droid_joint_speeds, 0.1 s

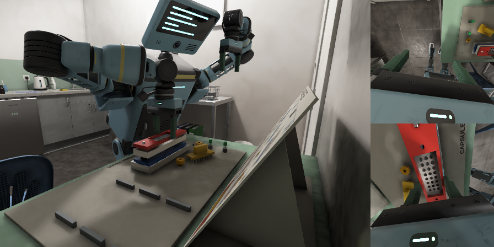R joints 145 54 -108 130 -77 83 -32, 388 -220 93, 1 0 -100, -96 -26 -1, 55. L joints 160 41 -87 109 -50 107 -105, 370 177 322, 0 0 -100, 0 -100 0, 110. Torso joints 378. Base. Camera 898 -627 282, -69 68 -23, 70 71 2

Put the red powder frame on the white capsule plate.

[-0.01, 0.00, 0.00, -0.01, -0.01, 0.00, -0.01, 0.59, 0.00, 0.00, 0.00, 0.00, 0.00, 0.00, 0.00, 0.00, 0.000, 0.000, 0.000, 0.00]
